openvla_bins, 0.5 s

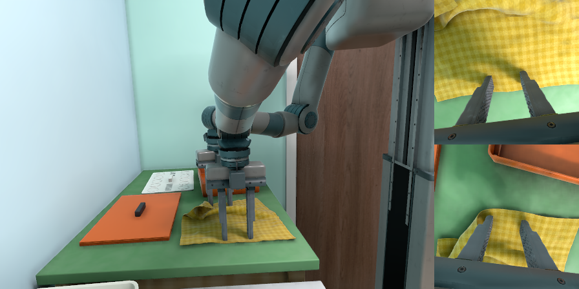R 10 177 754, 4 99 16, 97 -8 22, 48. L 47 207 578, 4 99 16, 100 -5 4, 48. Base. Camera 313, -4 -99 -16

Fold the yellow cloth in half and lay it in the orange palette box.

127 134 129 127 128 128 76 128 128 127 127 128 128 76 128 128 128
